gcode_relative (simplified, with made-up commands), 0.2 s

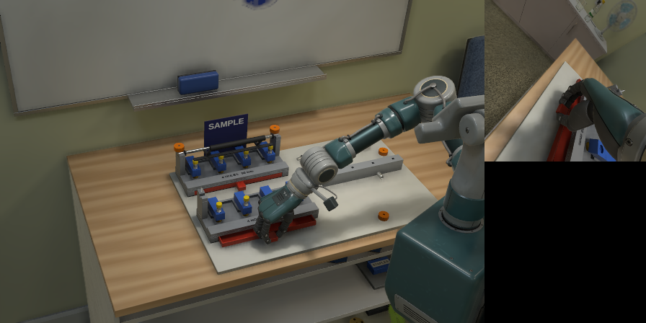R 498 -1 32, 11 -3 -99, 32 95 1, 17, tips 15 30 124, 24 63 125, 6 62 125, -10 43 56, -22 41 51. Camera -320 953 1197, 56 -57 -60, -69 -72 4

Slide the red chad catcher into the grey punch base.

G91 G1 X14.5 Y-6.4 Z-0.6 A-0.5 B0.1 C0.1 S2.6
